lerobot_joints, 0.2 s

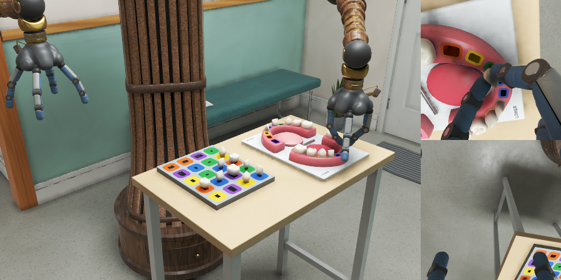R joints 74 77 -91 121 78 -96 -44, 556 -377 232, 0 0 -100, 0 100 0, 195, tips 0 -110 179, 109 0 179, 0 109 179, -109 0 179. L joints 68 79 -108 84 81 -71 -96, 664 545 74, 0 0 -100, 42 91 0, 6, tips 0 12 178, 116 0 177, 0 -13 178, -122 0 175. Torso joints 411. Base. Camera 1859 -44 689, -89 11 -43, 13 99 -2
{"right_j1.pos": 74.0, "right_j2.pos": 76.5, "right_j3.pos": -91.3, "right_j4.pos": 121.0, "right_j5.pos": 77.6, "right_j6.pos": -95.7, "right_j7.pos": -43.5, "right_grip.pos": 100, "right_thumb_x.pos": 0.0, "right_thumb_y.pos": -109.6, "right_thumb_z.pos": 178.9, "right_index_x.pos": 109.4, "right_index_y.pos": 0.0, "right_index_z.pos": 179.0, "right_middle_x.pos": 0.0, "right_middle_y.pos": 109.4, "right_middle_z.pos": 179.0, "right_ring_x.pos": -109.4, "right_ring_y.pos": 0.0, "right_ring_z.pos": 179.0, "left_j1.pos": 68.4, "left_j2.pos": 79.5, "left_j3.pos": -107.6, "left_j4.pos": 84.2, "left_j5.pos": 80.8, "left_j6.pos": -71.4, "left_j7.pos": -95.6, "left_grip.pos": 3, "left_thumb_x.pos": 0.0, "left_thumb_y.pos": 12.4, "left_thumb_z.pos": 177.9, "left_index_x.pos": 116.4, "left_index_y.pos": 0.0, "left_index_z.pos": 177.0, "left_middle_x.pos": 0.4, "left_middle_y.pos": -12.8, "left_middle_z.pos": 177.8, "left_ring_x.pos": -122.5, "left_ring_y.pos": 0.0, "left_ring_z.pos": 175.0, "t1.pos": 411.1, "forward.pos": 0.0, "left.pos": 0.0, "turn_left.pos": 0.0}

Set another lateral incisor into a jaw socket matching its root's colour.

{"right_j1.pos": 74.0, "right_j2.pos": 76.5, "right_j3.pos": -91.3, "right_j4.pos": 120.9, "right_j5.pos": 77.7, "right_j6.pos": -95.7, "right_j7.pos": -43.5, "right_grip.pos": 100, "right_thumb_x.pos": 0.0, "right_thumb_y.pos": -109.6, "right_thumb_z.pos": 178.9, "right_index_x.pos": 109.4, "right_index_y.pos": 0.0, "right_index_z.pos": 179.0, "right_middle_x.pos": 0.0, "right_middle_y.pos": 109.4, "right_middle_z.pos": 179.0, "right_ring_x.pos": -109.4, "right_ring_y.pos": 0.0, "right_ring_z.pos": 179.0, "left_j1.pos": 68.0, "left_j2.pos": 78.6, "left_j3.pos": -108.3, "left_j4.pos": 83.3, "left_j5.pos": 80.2, "left_j6.pos": -70.5, "left_j7.pos": -95.7, "left_grip.pos": 0, "left_thumb_x.pos": 0.0, "left_thumb_y.pos": 3.4, "left_thumb_z.pos": 172.7, "left_index_x.pos": 115.4, "left_index_y.pos": 0.0, "left_index_z.pos": 177.0, "left_middle_x.pos": 0.3, "left_middle_y.pos": -0.8, "left_middle_z.pos": 171.8, "left_ring_x.pos": -128.5, "left_ring_y.pos": 0.0, "left_ring_z.pos": 170.7, "t1.pos": 410.8, "forward.pos": 0.0, "left.pos": 0.0, "turn_left.pos": 0.0}
